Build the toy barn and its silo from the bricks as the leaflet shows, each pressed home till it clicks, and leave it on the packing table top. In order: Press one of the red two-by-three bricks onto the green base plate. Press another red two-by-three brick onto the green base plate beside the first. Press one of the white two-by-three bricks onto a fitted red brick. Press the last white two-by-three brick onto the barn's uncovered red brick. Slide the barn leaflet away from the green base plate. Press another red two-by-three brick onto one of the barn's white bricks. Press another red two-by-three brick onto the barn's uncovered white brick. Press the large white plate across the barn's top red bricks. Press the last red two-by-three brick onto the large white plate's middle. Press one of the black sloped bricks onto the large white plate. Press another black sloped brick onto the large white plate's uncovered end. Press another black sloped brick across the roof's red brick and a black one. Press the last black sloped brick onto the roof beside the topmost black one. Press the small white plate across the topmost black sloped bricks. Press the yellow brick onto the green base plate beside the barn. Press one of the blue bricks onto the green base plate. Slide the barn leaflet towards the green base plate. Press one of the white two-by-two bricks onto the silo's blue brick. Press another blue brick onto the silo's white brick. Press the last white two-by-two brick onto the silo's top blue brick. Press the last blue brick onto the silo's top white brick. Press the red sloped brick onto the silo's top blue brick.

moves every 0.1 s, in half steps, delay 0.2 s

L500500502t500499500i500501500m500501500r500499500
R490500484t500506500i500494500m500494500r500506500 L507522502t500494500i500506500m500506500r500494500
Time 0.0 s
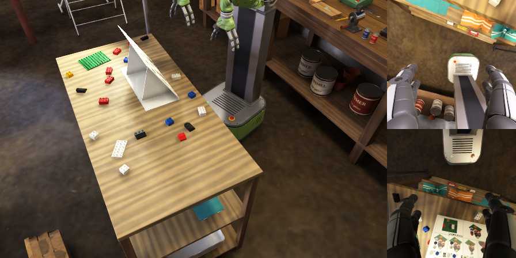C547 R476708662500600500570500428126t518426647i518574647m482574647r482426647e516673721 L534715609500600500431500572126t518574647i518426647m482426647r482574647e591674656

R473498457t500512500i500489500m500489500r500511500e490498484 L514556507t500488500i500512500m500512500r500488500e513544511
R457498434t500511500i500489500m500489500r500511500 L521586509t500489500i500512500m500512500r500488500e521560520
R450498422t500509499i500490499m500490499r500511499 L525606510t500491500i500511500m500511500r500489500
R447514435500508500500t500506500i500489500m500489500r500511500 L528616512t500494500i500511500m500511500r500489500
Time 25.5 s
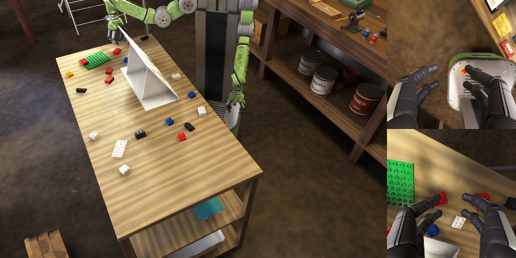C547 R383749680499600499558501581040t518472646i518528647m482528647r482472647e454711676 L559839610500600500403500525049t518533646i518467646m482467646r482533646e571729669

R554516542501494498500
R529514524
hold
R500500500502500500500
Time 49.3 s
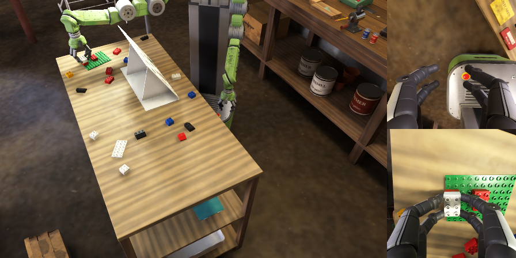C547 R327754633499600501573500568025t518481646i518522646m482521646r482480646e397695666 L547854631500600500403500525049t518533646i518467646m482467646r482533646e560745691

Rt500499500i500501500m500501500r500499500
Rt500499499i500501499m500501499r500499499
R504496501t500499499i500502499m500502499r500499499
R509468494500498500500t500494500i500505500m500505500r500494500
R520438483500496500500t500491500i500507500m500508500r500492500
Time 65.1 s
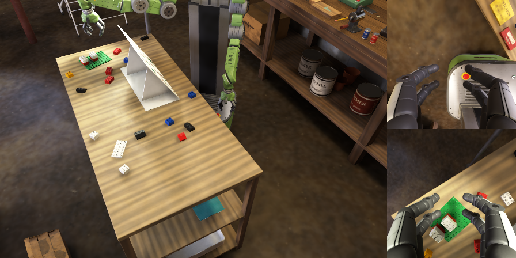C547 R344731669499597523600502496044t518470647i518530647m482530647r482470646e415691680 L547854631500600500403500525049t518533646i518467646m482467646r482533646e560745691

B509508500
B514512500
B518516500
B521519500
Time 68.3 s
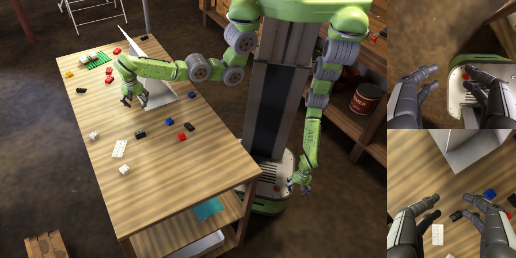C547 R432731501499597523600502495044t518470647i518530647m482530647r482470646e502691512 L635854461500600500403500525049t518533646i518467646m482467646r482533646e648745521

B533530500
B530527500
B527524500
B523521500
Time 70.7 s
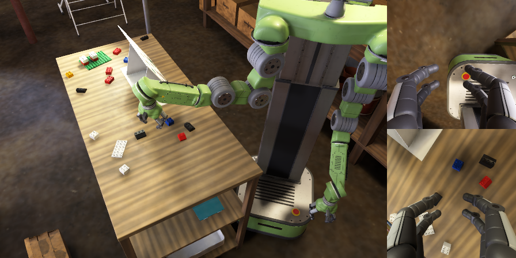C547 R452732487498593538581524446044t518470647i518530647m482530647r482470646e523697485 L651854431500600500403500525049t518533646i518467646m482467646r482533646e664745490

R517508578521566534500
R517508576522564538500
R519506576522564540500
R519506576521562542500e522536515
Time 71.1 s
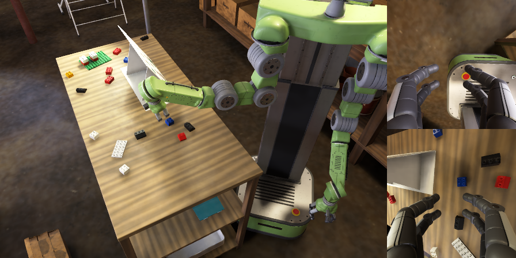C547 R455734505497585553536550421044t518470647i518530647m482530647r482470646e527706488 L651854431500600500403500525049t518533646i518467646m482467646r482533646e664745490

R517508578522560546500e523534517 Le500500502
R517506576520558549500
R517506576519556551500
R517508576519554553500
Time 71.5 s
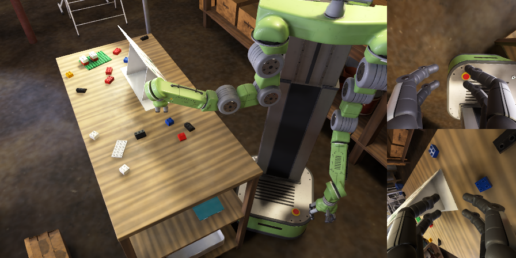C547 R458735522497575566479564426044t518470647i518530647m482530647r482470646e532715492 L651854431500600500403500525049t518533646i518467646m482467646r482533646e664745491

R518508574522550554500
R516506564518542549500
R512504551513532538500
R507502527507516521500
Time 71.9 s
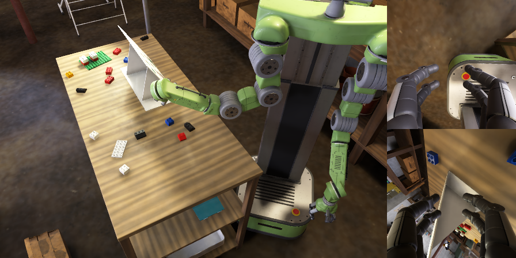C547 R461737536497565576436557449044t518470647i518530647m482530647r482470646e535726495 L651854431500600500403500525049t518533646i518467646m482467646r482533646e664745491

R502498508504506507500
R502498500
hold
hold
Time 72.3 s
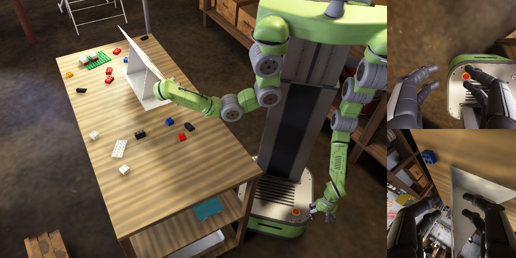C547 R462737542497560580423549460044t518470647i518530647m482530647r482470646e535728496 L651854431500600500403500525049t518533646i518467646m482467646r482533646e664745491

hold
hold
R501500498
hold
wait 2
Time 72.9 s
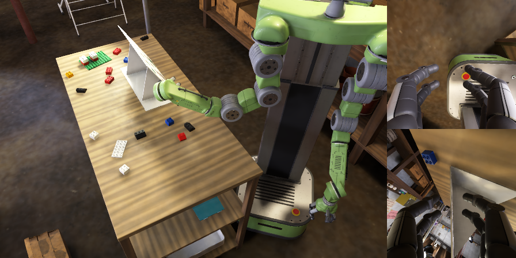C547 R462737541497560580423550460044t518470647i518530647m482530647r482470646e536728496 L651854431500600500403500525049t518533646i518467646m482467646r482533646e664745491

R500508516t500505500i500495500m500495500r500504500
R497518532
R498522535t500505500i500495500m500495500r500504500
R500524533t500505500i500495500m500495500r500504500
R501522531t500504500i500496500m500496500r500504500
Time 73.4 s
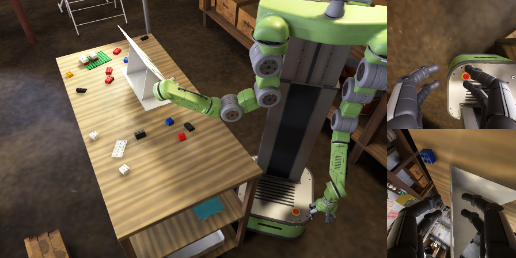C547 R462741546497560580423550460034t518475647i518525647m482525647r482474646e536730497 L651854431500600500403500525049t518533646i518467646m482467646r482533646e664745491

R500520527r500504500
R502510516t500503499i500496499m500496499
Rt500507498i500490497m500490497r500509498
Rt500500501i500499500m500499500r500501500
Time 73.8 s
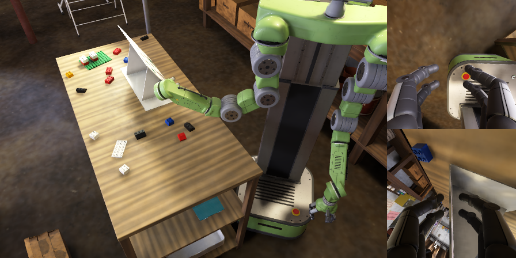C547 R462745552497560580423550460027t518479647i518522647m482522647r482477646e536732499 L651854431500600500403500525049t518533646i518467646m482467646r482533646e664745491

Rt500498501i500502501m500502501
Rt500500501i500501501m500501501r500500501
Rt500505500i500496501m500496501r500503501
R500500502500498500500
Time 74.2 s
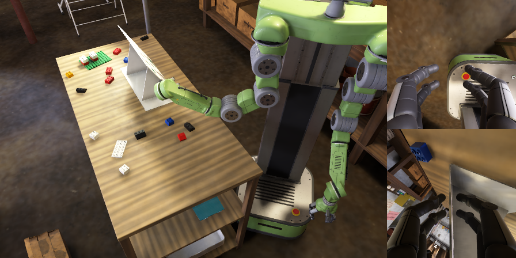C547 R462745552497560580423550460023t518480647i518519646m482519646r482480646e536732499 L651854431500600500403500525049t518533646i518467646m482467646r482533646e664745491

Rt500505500i500495500m500495500r500504500
R502498500t500505500i500494500m500494500r500505500
Rt500505500i500494500m500494500r500505500
Rt500505500i500495500m500495500r500505500
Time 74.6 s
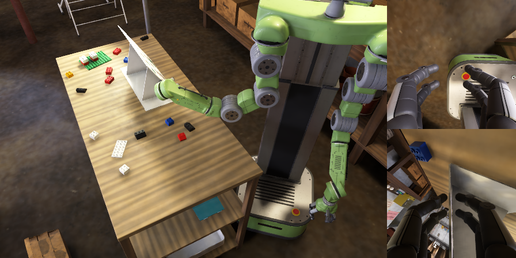C547 R461745552496560580424550459012t518486647i518514647m482514647r482484647e537732499 L651854431500600500403500525049t518533646i518467646m482467646r482533646e664745491

Rt500505500i500494500m500494500r500505500
Rt500501500i500494500m500494500r500505500
Rt500499500r500505500
Ri500500499m500500499r500505500
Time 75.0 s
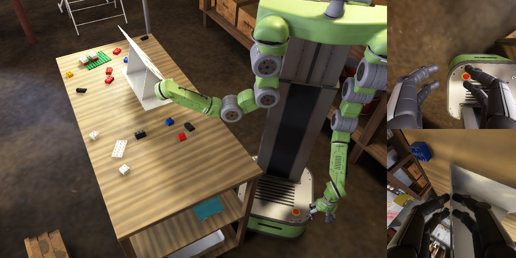C547 R462745552496560580424550459001t518491647i518508647m482508647r482490647e537732499 L651854431500600500403500525049t518533646i518467646m482467646r482533646e664745491

Rt500509497i500491496m500491496r500508496
R506500499t500515494i500483491m500483491r500517491
R519500483t500518491i500475486m500475486r500523486
R533498467r500522488
R543498458
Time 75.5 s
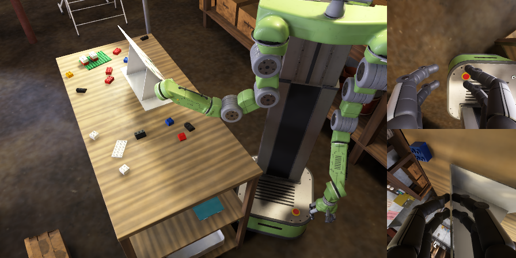C547 R462745552496560580424550459000t518493647i518506647m482506647r482492646e538732498 L651854431500600500403500525049t518533646i518467646m482467646r482533646e664745491

R545498458
R545498458
R543500458500502500500
R540500461
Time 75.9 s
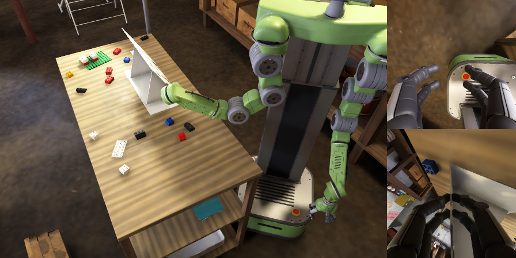C547 R471745543496560580424550458000t518493646i518506647m482506647r482493646e547733496 L651854431500600500403500525049t518533646i518467646m482467646r482533646e664745491

R535498467
R522498480
hold
hold
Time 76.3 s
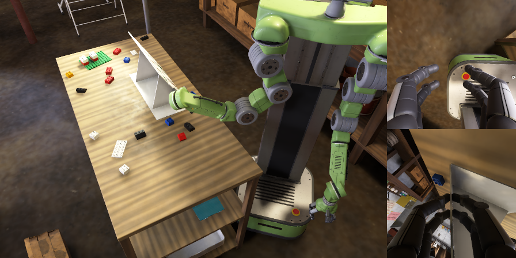C547 R479745535496561580424550459000t518493646i518506647m482506647r482493646e553733496 L651854431500600500403500525049t518533646i518467646m482467646r482533646e664745491

hold
Rr500520489
Rt500512494i500481490m500481490r500516492
Rt500504498i500493497m500493497r500506498
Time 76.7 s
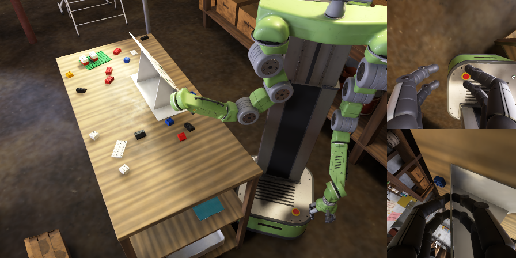C547 R479745534497560580423550459000t518492647i518506647m482506647r482492647e553733496 L651854431500600500403500525049t518533646i518467646m482467646r482533646e664745491

Rt500499500i500501500m500501500r500499500
R502500500t500499500r500499500
R503496497t500499500i500502500m500502500r500499500
R503484479t500498500i500502500m500502500r500498500e500482498 Le498500500
R503470460t500495499i500506499m500507499r500495499
R503464454t500489500i500511500m500512500r500489500
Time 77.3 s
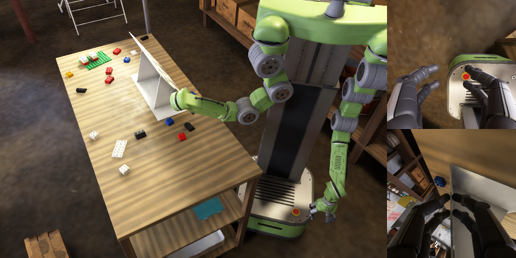C547 R479743531497560580423550459003t518490647i518509647m482509647r482490647e553731495 L651854430500600500403500525049t518533646i518467646m482467646r482533646e664745491

R503468452498498499500t500485500i500516500m500516500r500484500
R496484441493492489500t500484500i500517500m500516500r500483500
R487504429488484478500t500490500r500489500e482450486 Le500502500
R469524415485476471500e468454479 Le500504500
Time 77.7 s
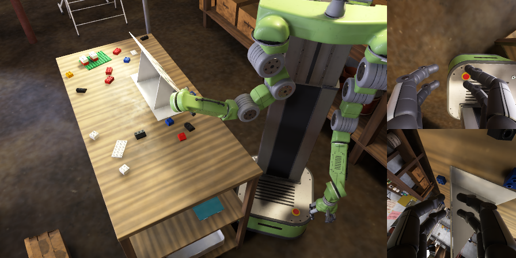C547 R479738519496563578428552454037t518473647i518526647m482526647r482474646e551724493 L651854431500600500403500525049t518533646i518467646m482467646r482533646e664745490

R456538406481470465500e452466473 Le500504500
R456538397479466466500e449468467 Le500504502
R463530392478464468500e455464466 Le500504502
R476518386478464470500
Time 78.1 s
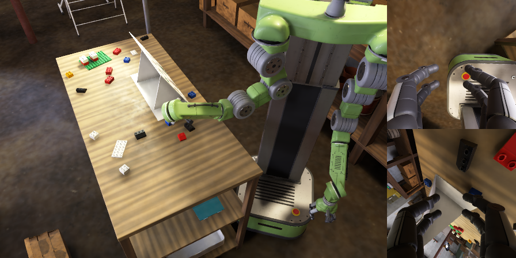C547 R470746497497573568455560434043t518470647i518530647m482530647r482471646e542715487 L651854430500600500403500525049t518533646i518467646m482467646r482533646e664746491

R487508382478464470500
R495498380477462473500
R502490380477460473500
R508482383477460475500
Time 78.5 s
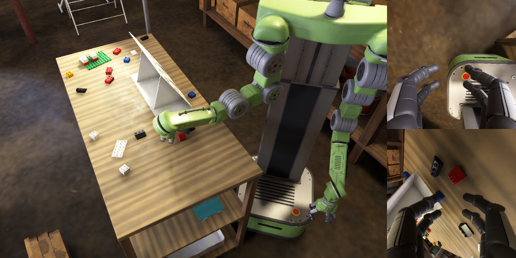C547 R467748474498582557485556419044t518470647i518530647m482530647r482470646e534706479 L651854431500600500403500525049t518533646i518467646m482467646r482533646e664746491

R514476381476458477500
R517472383476456479500
R519468386476456479500
R521464386477456481500
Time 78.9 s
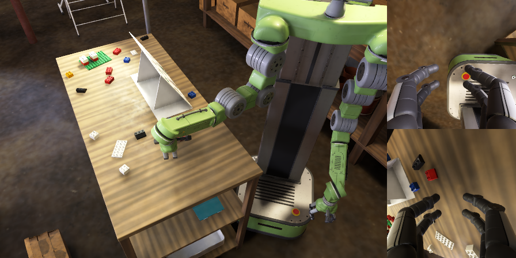C547 R470743448498590543521543412044t518470647i518530647m482530647r482470646e530697469 L651854430500600500403500525049t518533646i518467646m482467646r482533646e664746491

R522462388477456483500
R522460388478454485500
R524460387476452485500
R524458389476452487500
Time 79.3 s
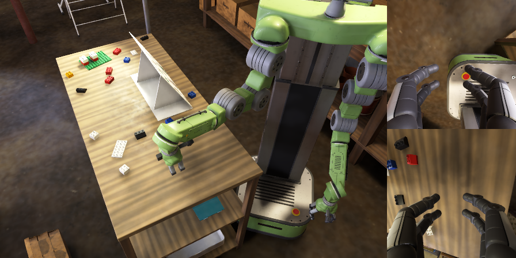C547 R475735419499597526558522422044t518470647i518530647m482530647r482470646e528690460 L651854430500600500403500525049t518533646i518467646m482467646r482533646e664746491

R524458389475452492500
R524458389476452494500
R523460391476454496500
R520464406479460497500e493484456
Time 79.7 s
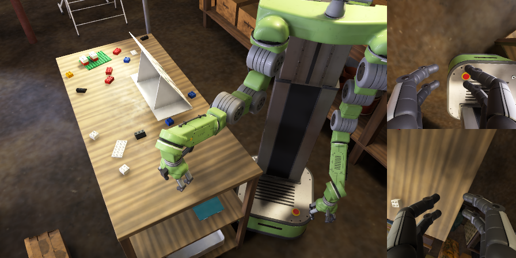C547 R480728398499599512581507442044t518470647i518530647m482530647r482470646e526686449 L651854430500600500403500525049t518533646i518467646m482467646r482533646e664746491

R515472428483470498500
R507482461490482500500
R502492489494494501500
hold
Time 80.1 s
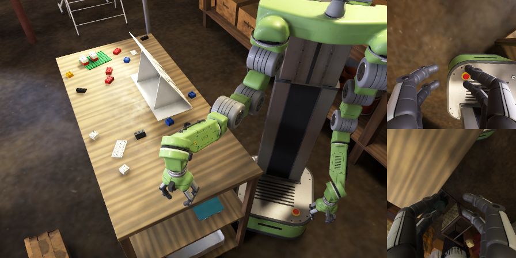C547 R483722381500600501593500462044t518470647i518530647m482530647r482470646e525682441 L651854430500600500403500525049t518533646i518467646m482467646r482533646e664746491

hold
hold
Le499498496
B498498500
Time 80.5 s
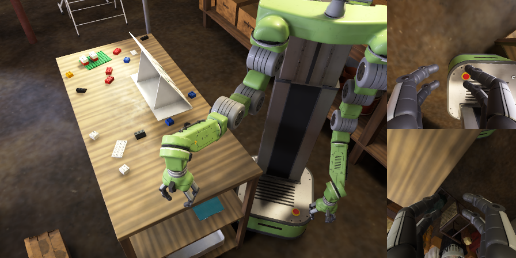C547 R483722381500600500592500462044t518470647i518530647m482530647r482470646e525683442 L651854431500600500403500525049t518533646i518467646m482467646r482533646e664746491

B495495500
B491492500
B487488499
B483485499
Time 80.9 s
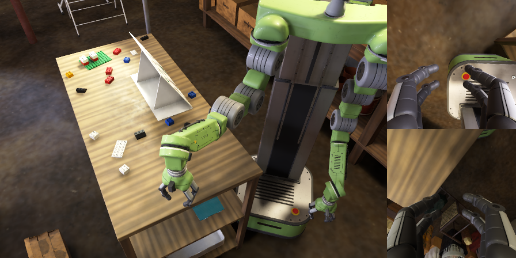C547 R482722383500600500592500462044t518470647i518530647m482530647r482470646e524683444 L650854433500600500403500525049t518533646i518467646m482467646r482533646e662745493

R499498504 B479482500
B476479500
B472475499
B469473499
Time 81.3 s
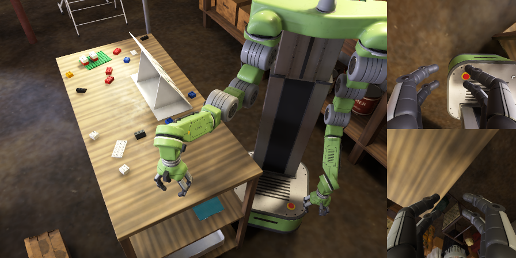C547 R477722394500600500592500462044t518470647i518530647m482530647r482470646e519683455 L644854443500600500403500526049t518533646i518467646m482467646r482533646e657745504

B467470499
B464467499
B461465499
B458463499
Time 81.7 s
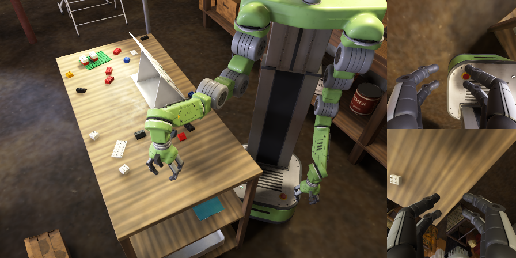C547 R467722412500600500592500461044t518470647i518530647m482530647r482470646e510683472 L635854461500600500403500526049t518533646i518467646m482467646r482533646e648745521

B456461499
B453458499
B451457498
B450455498
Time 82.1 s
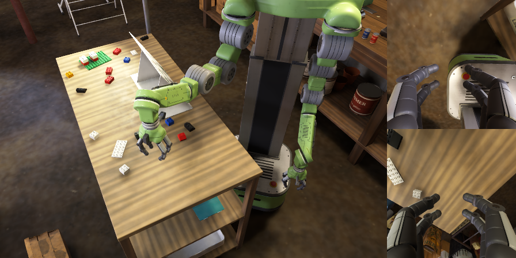C547 R455722436500600500592500461044t518470647i518530647m482530647r482470646e498683496 L623854484500600500403500526049t518533646i518467646m482467646r482533646e637745544

B449454499
B447453499
B446452498
B445451498
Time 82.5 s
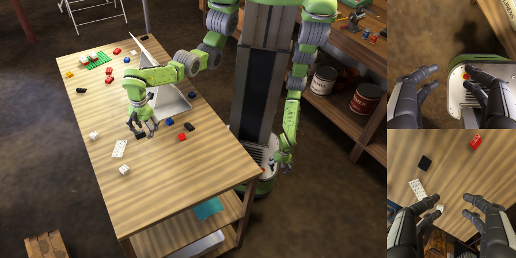C547 R439722467500600500592500461044t518470647i518530647m482530647r482470646e484683524 L608854514500600500404500527049t518533646i518467646m482467646r482533646e623745571

B445451499
B445451499
B445451498
B446452498
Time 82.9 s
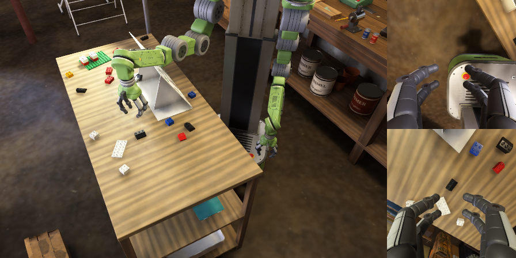C547 R424722497500600500592500460044t518470647i518530647m482530647r482470646e469683553 L593854544500600500404500527049t518533646i518467646m482467646r482533646e609745600

B446452499
B447453499
B448454499
B449455498
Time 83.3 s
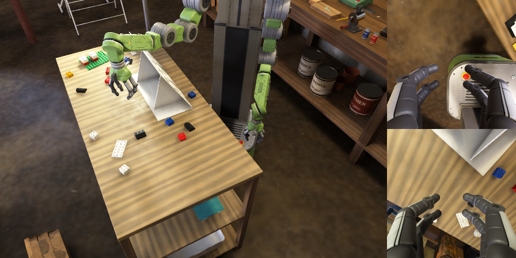C547 R412722523500600500592500460044t518470647i518530647m482530647r482470646e455683582 L581854569500600500404500528049t518533646i518467646m482467646r482533646e595745629

B451456498
B453458499
B455460499
B457462499
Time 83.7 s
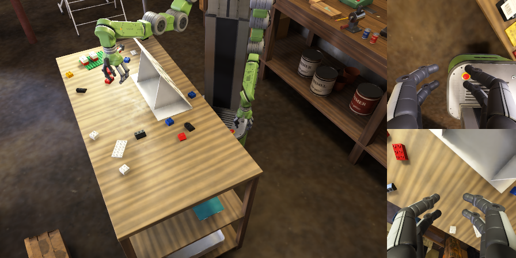C547 R397722553500600500591500459044t518470647i518530647m482530647r482470646e442683609 L566854598500600500404500528049t518533646i518467646m482467646r482533646e582745655

B460464499
B463467499
B466470499
B469472499
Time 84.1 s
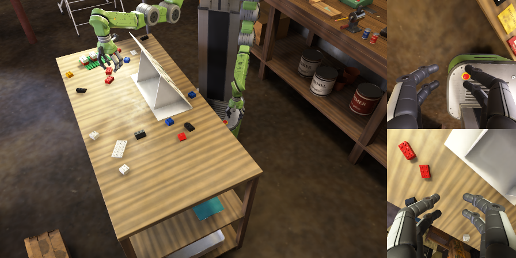C547 R388722572500600500591500459044t518470647i518530647m482530647r482470646e432683631 L557854616500600500404500528049t518533646i518467646m482467646r482533646e572745676

B472475499
B475478499
B479481500
B482484500
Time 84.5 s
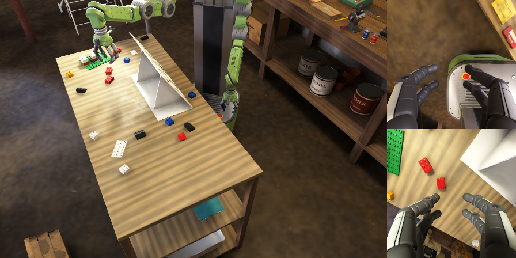C547 R380722588500600500591500459044t518470647i518530647m482530647r482470646e425683646 L550854631500600500404500529049t518533646i518467646m482467646r482533646e565745691

B486487499
B490491499
B494494500
hold
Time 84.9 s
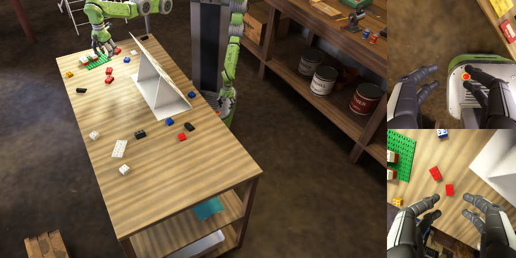C547 R376722596500600500591500459044t518470647i518530647m482530647r482470646e421683654 L546854640500600500404500529049t518533646i518467646m482467646r482533646e561745699

hold
hold
hold
hold
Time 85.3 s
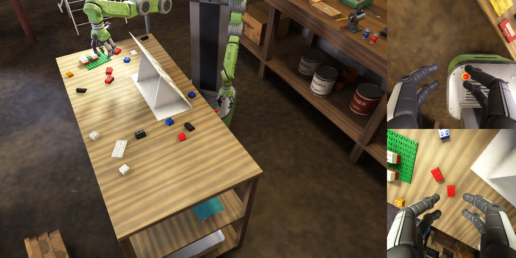C547 R376722596500600500591500459044t518470647i518530647m482530647r482470646e420683655 L546854640500600500404500529049t518533646i518467646m482467646r482533646e560745700

R498530500500498500500e500514500
R494568493e497538497 Le500500500
R492596485500498500500e496558493 Le500498498
R492606483498496500500
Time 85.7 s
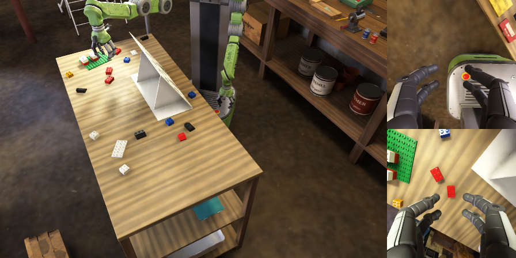C547 R375732595500600500592500460044t518470647i518530647m482530647r482470646e420687655 L546854640500600500404500529049t518533646i518467646m482467646r482533646e560745700

R493596489498496500500
R497574495
R500538498
hold
